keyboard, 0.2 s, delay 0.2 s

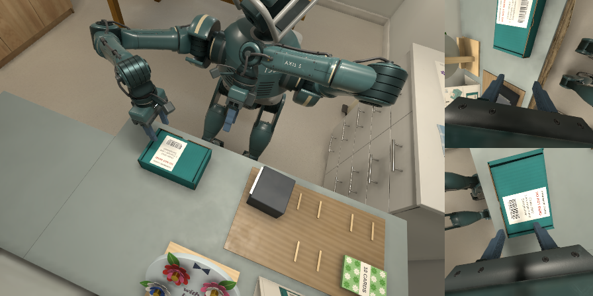R -133 607 384, 16 98 -12, -37 -5 -93, 60. L 82 572 397, -19 86 -47, 32 50 80, 60. Base. Camera 741, 9 88 47, 99 -10 0

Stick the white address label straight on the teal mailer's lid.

R> a29 r8 w21 k1 e4 l1
